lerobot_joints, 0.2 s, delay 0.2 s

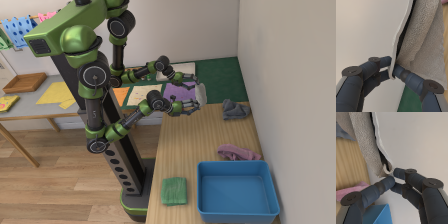R joints -24 -25 141 3 -81 12, 447 -69 294, 92 29 -27, 31 -9 95, 0, tips 0 -4 142, 12 10 147, -12 3 143. L joints -9 -29 143 8 -80 7, 445 145 288, 95 -16 -28, -31 -15 -94, 0, tips 0 7 143, 12 -8 146, -12 -6 145. Torso joints 718. Base. Camera 508 -933 1062, -18 73 -66, 98 9 -17
{"right_j1.pos": -23.6, "right_j2.pos": -25.0, "right_j3.pos": 141.2, "right_j4.pos": 3.3, "right_j5.pos": -80.8, "right_j6.pos": 12.1, "right_grip.pos": 0, "right_thumb_x.pos": 0.0, "right_thumb_y.pos": -4.0, "right_thumb_z.pos": 141.7, "right_index_x.pos": 11.5, "right_index_y.pos": 10.0, "right_index_z.pos": 146.7, "right_middle_x.pos": -11.5, "right_middle_y.pos": 2.9, "right_middle_z.pos": 143.5, "left_j1.pos": -9.5, "left_j2.pos": -29.4, "left_j3.pos": 143.1, "left_j4.pos": 7.5, "left_j5.pos": -79.7, "left_j6.pos": 7.1, "left_grip.pos": 0, "left_thumb_x.pos": 0.0, "left_thumb_y.pos": 6.7, "left_thumb_z.pos": 143.3, "left_index_x.pos": 11.5, "left_index_y.pos": -7.9, "left_index_z.pos": 146.0, "left_middle_x.pos": -11.5, "left_middle_y.pos": -5.9, "left_middle_z.pos": 144.8, "t1.pos": 717.8, "forward.pos": 0.0, "left.pos": 0.0, "turn_left.pos": 0.0}

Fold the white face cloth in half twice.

{"right_j1.pos": -23.9, "right_j2.pos": -25.3, "right_j3.pos": 141.0, "right_j4.pos": 2.9, "right_j5.pos": -80.5, "right_j6.pos": 12.0, "right_grip.pos": 0, "right_thumb_x.pos": 0.0, "right_thumb_y.pos": 3.6, "right_thumb_z.pos": 138.5, "right_index_x.pos": 11.5, "right_index_y.pos": -1.8, "right_index_z.pos": 141.5, "right_middle_x.pos": -11.5, "right_middle_y.pos": -1.2, "right_middle_z.pos": 141.9, "left_j1.pos": -8.6, "left_j2.pos": -29.4, "left_j3.pos": 143.4, "left_j4.pos": 7.5, "left_j5.pos": -80.1, "left_j6.pos": 5.1, "left_grip.pos": 0, "left_thumb_x.pos": 0.0, "left_thumb_y.pos": -3.6, "left_thumb_z.pos": 138.4, "left_index_x.pos": 11.5, "left_index_y.pos": 2.7, "left_index_z.pos": 141.7, "left_middle_x.pos": -11.5, "left_middle_y.pos": 2.0, "left_middle_z.pos": 141.1, "t1.pos": 717.9, "forward.pos": 0.1, "left.pos": 0.0, "turn_left.pos": 0.0}
